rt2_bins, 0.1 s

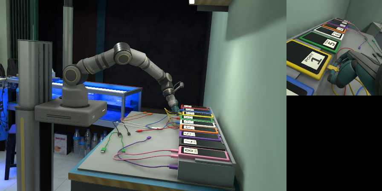R 591 134 923, 49 11 -87, -6 -99 -16, 2, tips 15 29 90, 15 50 92, 5 38 53. Base. Camera 618 -1252 1250, -16 97 -17, 98 17 6

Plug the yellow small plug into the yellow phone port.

0 129 128 129 130 129 123 255 128 128 128 128 127 127 128 128 128 128 128 128
